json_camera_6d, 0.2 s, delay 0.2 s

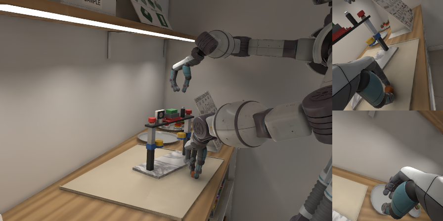R 70 -109 1547, -5 98 19, -80 -16 58, 21, tips 21 37 153, 34 79 154, 9 79 155. L 113 246 1266, -6 98 19, 35 20 -92, 9, tips 21 -37 154, 24 -78 156, 8 -55 93. Base. Camera 1327, 5 -98 -19
{"right": {"position": [0.070, -0.109, 1.547], "rotation": [-0.597, 0.122, -0.793, -0.801, -0.157, 0.578], "gripper": 0.021, "thumb": [0.021, 0.037, 0.153], "index": [0.034, 0.079, 0.154], "middle": [0.009, 0.079, 0.155]}, "left": {"position": [0.113, 0.246, 1.266], "rotation": [0.936, -0.009, 0.352, 0.346, 0.203, -0.916], "gripper": 0.009, "thumb": [0.021, -0.037, 0.154], "index": [0.024, -0.078, 0.156], "middle": [0.008, -0.055, 0.093]}, "base": [0.000, 0.000, 0.000]}

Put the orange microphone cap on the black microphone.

{"right": {"position": [0.070, -0.109, 1.547], "rotation": [-0.597, 0.122, -0.793, -0.801, -0.156, 0.579], "gripper": 0.022, "thumb": [0.021, 0.037, 0.153], "index": [0.034, 0.080, 0.154], "middle": [0.009, 0.079, 0.155]}, "left": {"position": [0.113, 0.242, 1.265], "rotation": [0.936, -0.009, 0.352, 0.347, 0.202, -0.916], "gripper": 0.000, "thumb": [0.022, -0.046, 0.150], "index": [0.025, -0.068, 0.153], "middle": [0.008, -0.055, 0.089]}, "base": [0.000, 0.000, 0.000]}
